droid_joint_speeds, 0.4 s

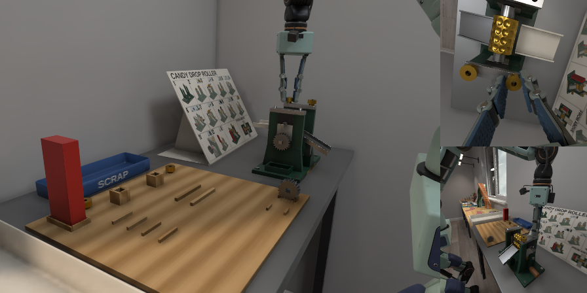R joints 33 34 -17 78 10 69 -170, 435 -394 205, 0 0 -100, 88 48 0, 23. Torso joints 326. Base. Camera 150 548 312, 47 -84 -28, -87 -49 3

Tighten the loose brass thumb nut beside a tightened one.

[-0.21, 0.05, -0.34, 0.00, 0.22, 0.03, 1.35, 0.91, 0.000, 0.000, 0.000, 0.000]
